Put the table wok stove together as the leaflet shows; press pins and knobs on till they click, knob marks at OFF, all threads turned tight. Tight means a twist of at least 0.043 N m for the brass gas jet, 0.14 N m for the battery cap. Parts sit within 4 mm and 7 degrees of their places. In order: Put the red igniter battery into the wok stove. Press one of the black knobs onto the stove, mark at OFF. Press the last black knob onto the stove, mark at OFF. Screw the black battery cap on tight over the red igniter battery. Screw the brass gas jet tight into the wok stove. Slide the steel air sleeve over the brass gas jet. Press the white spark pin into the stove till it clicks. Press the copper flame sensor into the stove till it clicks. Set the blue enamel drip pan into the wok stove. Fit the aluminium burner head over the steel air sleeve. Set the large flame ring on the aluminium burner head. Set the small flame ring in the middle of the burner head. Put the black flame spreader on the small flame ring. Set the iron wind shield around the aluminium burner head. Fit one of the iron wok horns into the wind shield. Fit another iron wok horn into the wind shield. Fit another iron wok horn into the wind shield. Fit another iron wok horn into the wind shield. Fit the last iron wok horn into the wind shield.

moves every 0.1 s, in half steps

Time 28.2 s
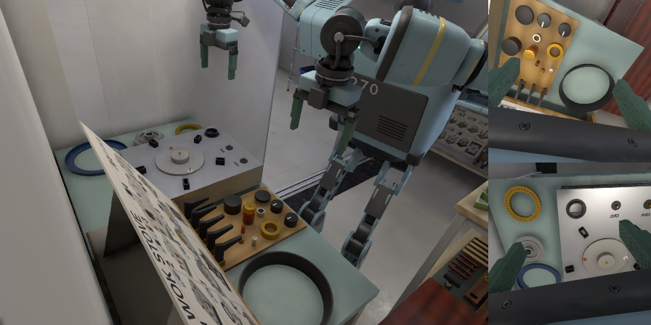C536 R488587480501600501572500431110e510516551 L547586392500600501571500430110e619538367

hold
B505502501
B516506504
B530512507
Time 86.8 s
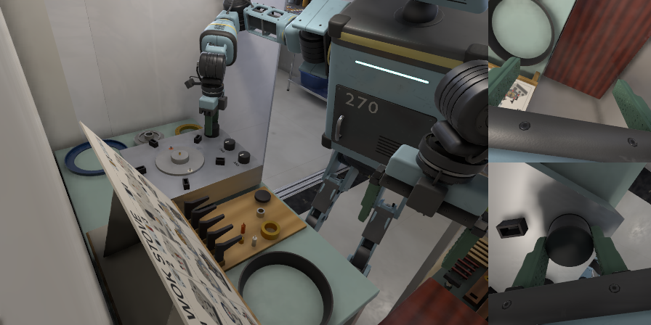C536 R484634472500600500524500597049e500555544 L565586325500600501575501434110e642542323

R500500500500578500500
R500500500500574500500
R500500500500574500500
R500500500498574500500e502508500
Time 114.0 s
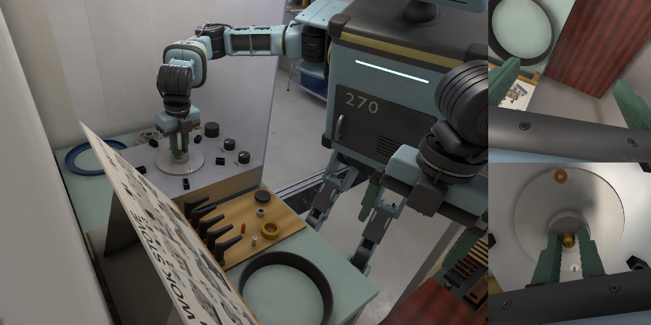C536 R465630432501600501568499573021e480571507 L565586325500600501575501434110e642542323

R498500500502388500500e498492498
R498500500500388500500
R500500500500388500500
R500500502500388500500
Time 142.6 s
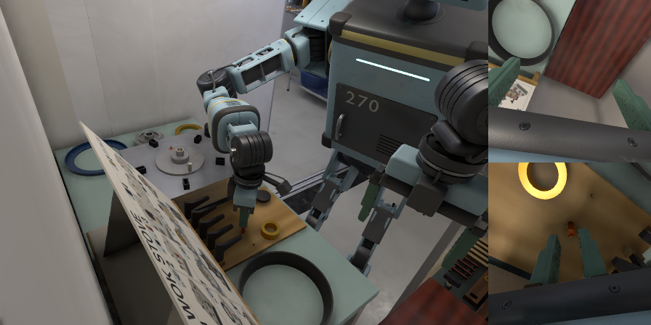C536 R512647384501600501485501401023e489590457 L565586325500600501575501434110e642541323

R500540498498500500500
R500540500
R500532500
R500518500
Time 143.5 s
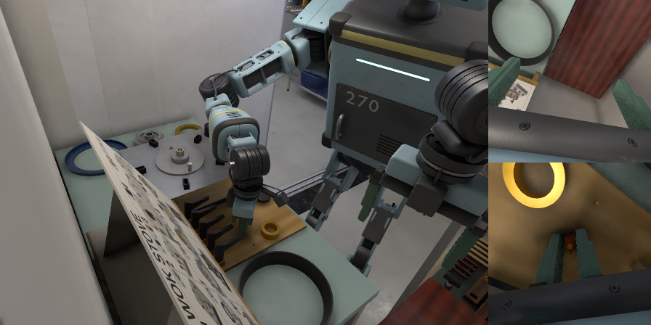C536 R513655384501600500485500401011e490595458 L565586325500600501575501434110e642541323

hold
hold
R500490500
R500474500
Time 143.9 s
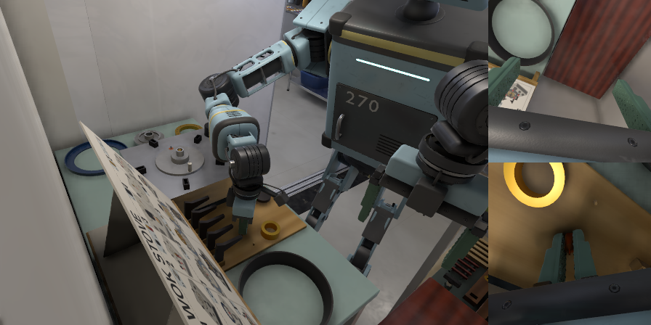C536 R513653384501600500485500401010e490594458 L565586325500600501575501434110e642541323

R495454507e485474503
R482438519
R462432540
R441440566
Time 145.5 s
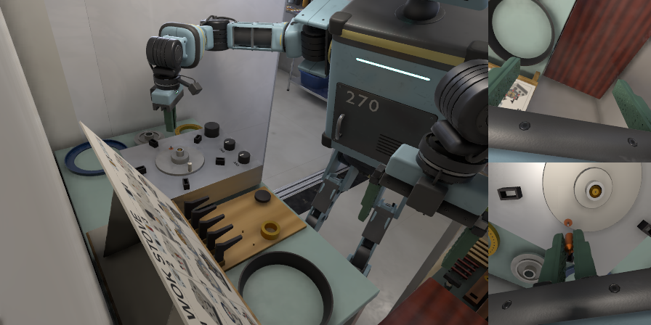C536 R457620444501600500484501401010e482568516 L565586325500600501575501434110e642541323

R490564512
R498552502
R500532498
hold
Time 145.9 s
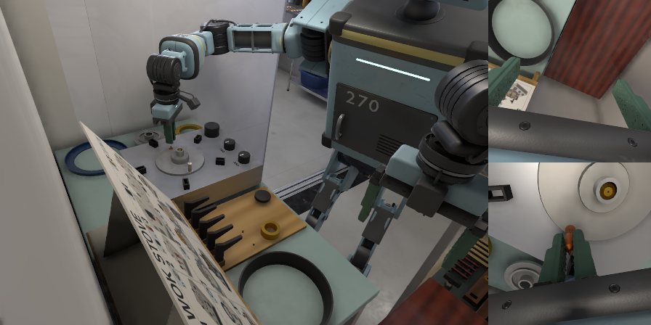C536 R456629445501600501484501401010e483570517 L565586325500600501575501434110e642541323

R500502500
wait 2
R500502500
R498504500
R498508500
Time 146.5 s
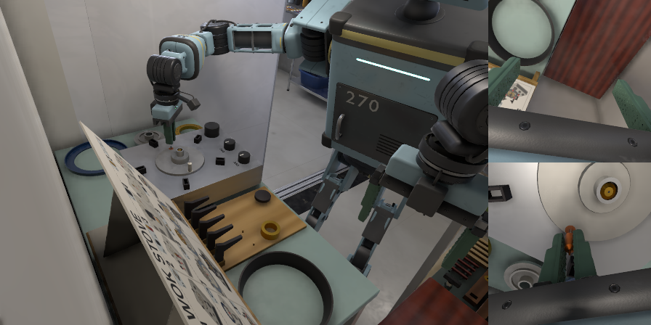C536 R456630445501600501484501401010e483570517 L565586325500600501575501434110e642541323

R500510500
R500510500
R500510500
R500512500
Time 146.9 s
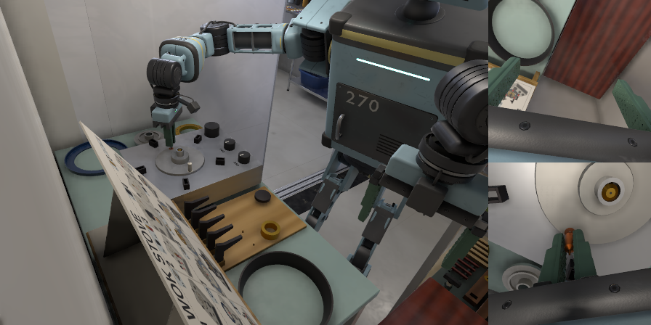C536 R456632445501600501484501401010e483571516 L565586325500600501575501434110e642541323

R500512500
R500512500
R500512500
R500512500
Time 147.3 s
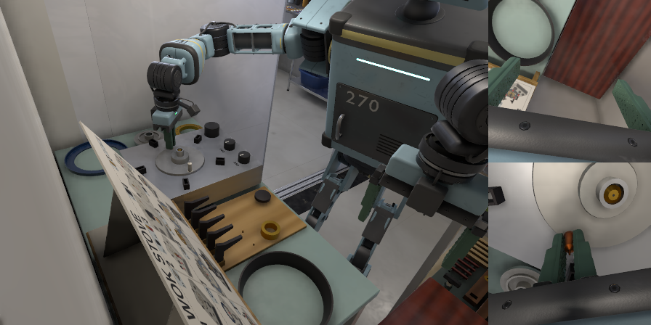C536 R456634445501600500484501401010e483572516 L565586325500600501575501434110e642541323

R500516500
R500520500
R498502500500500500500
hold
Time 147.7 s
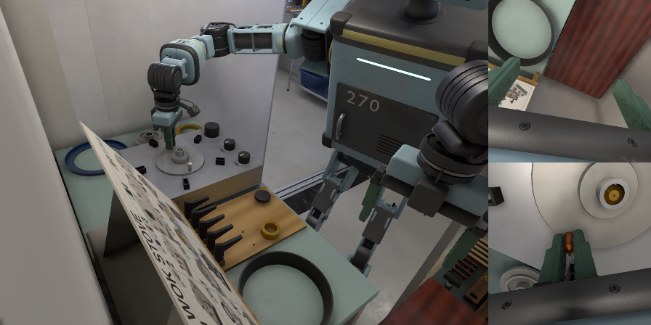C536 R456634445501600500484501401011e483572516 L566586325500600501575501434110e642541323

hold
hold
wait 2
R500498500
hold
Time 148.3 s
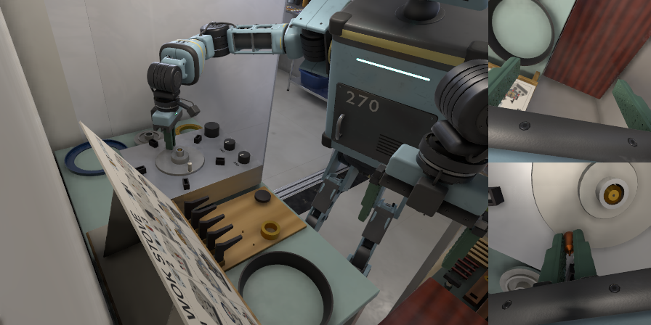C536 R456634445501600500484500401010e483572516 L565586325500600501575501434110e642541323

hold
hold
R500500500500500498510
R500500500500500498507
hold
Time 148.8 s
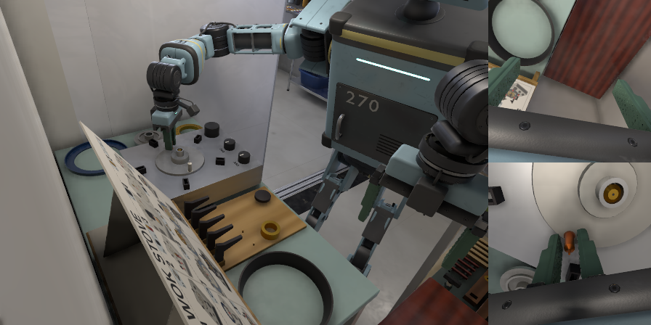C536 R456634445501600500484501401017e483572516 L565586325500600501575501434110e642541323

hold
R502486500
R502462500
R500458500
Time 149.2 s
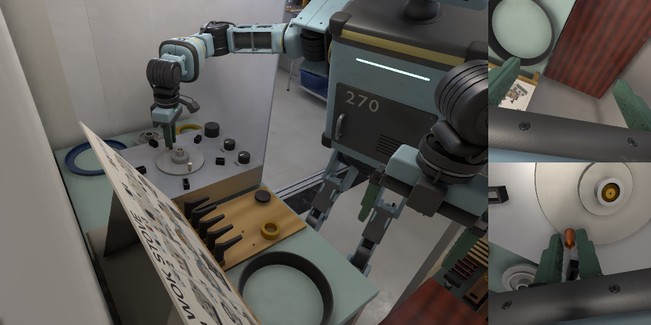C536 R456630445501600500484500401017e483571517 L565586325500600501575501434110e642541323

hold
R500496500
hold
hold
R500500500500500500483
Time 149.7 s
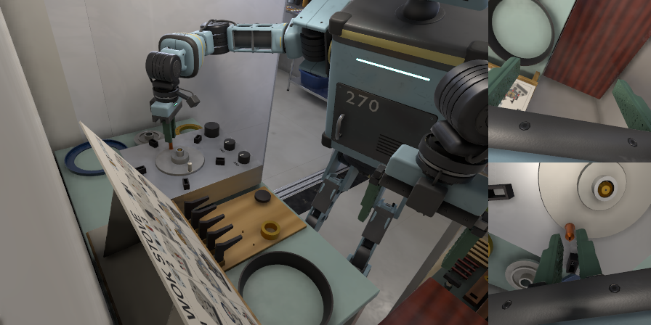C536 R456628445501600500484501401017e483570517 L565586325500600501575501434110e642541323

hold
hold
hold
R500504500
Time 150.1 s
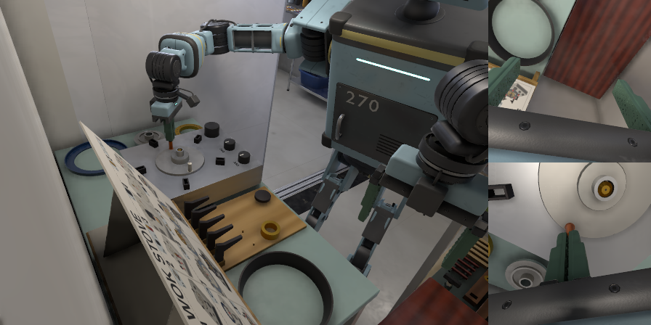C536 R456628445501600500484501401001e483570517 L565586325500600501575501434110e642541323

R500508500
R500512500
R500518500
R500522500500500500500
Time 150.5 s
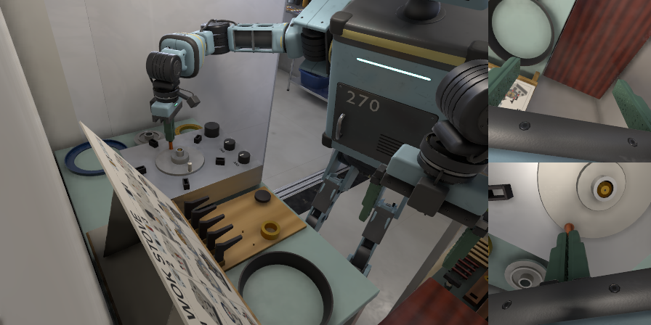C536 R456628445501600500484500401001e483570517 L566586325500600501575501434110e642541323

R500528502
R500530502
R500532500
R498502500500500500500 L496502499
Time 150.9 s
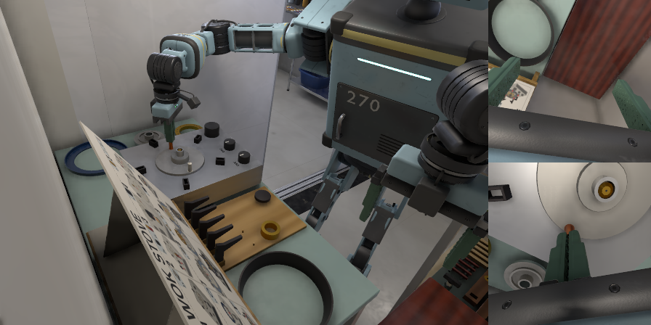C536 R456629445500600500484500401002e483571517 L566586325500600501575501434110e642541323

hold
hold
R498502500500500500500
hold
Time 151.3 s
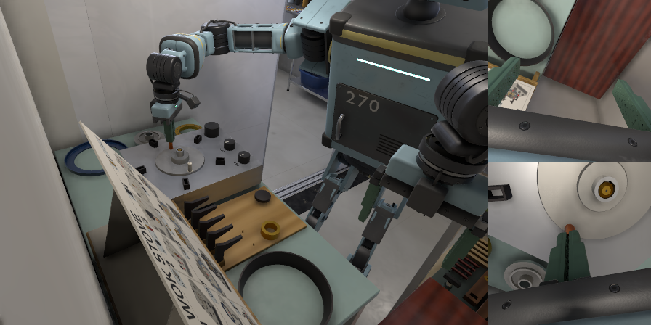C536 R456629445501600500484500401002e483571517 L565586325500600501575501434110e642541323

hold
R500502500
hold
L500500500
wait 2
R500502500500500500518
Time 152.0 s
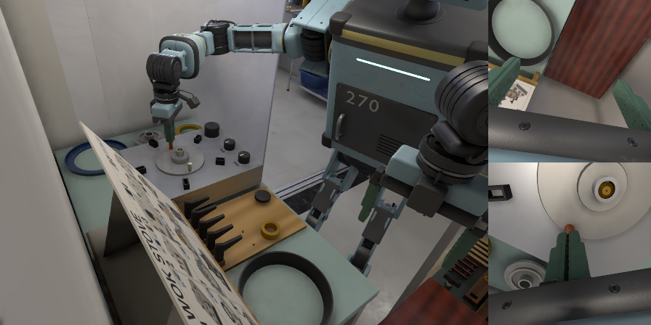C536 R456629445501600500484500401002e483571517 L565586325500600501575501434110e642541323

hold
hold
hold
R500492500
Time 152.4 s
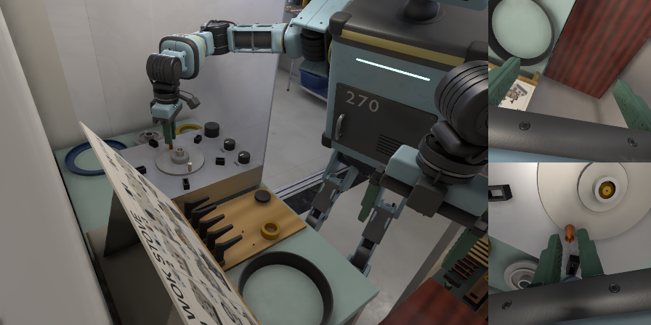C536 R456629445501600500484500401020e483571517 L565586325500600501575501434110e642541323

R500482500
R484478507500508500500
R458482519500522500500
R433494530500544500500
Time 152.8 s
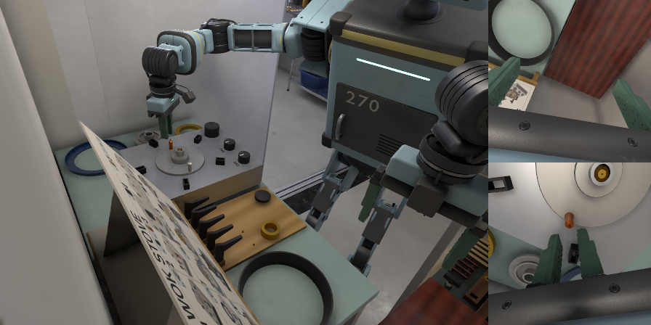C536 R453625446501600500479500402020e483570517 L565586325500600501575501434110e642541323

R418512536500568500500
R411524538502584500500
R411526540502588500500
R411528540502588500500
